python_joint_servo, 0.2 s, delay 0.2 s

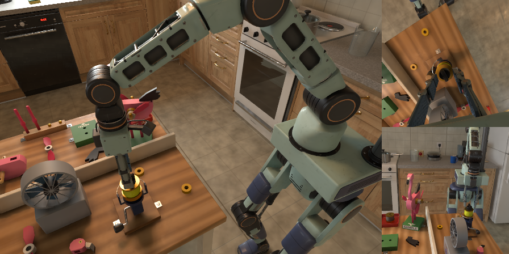R joints 14 38 6 82 -4 61 0, 589 -96 209, 0 1 -100, 14 99 1, 46. Torso joints 392. Base. Camera 592 390 761, -28 -71 -65, -93 38 -1
arm.servo_j([0.248, 0.657, 0.111, 1.433, -0.067, 1.056, 0.008])
arm.gripper.move(0.046)
torso.move(0.392)
base.move(0.000, 0.000, 0.000)

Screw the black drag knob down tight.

arm.servo_j([0.373, 0.676, 0.304, 1.427, -0.204, 1.074, -0.788])
